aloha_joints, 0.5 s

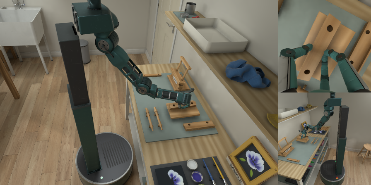R joints 36 35 56 55 -93 65, 579 -193 87, 37 10 -92, -23 -95 -20, 21, tips 0 -45 152, 5 3 154, -5 3 153. Torso joints 743. Base. Camera -144 -913 1035, 33 68 -66, 92 -39 6
[0.621, 0.612, 0.972, 0.953, -1.630, 1.130, 0.15, 0.000, -0.045, 0.152, 0.005, 0.003, 0.154, -0.005, 0.003, 0.153, 0.743, 0.000, 0.000, 0.000]

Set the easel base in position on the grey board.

[0.522, 0.361, 1.436, 0.884, -1.460, 1.553, 0.28, 0.000, -0.017, 0.143, -0.031, -0.018, 0.120, 0.030, -0.017, 0.121, 0.744, 0.000, 0.000, -0.001]
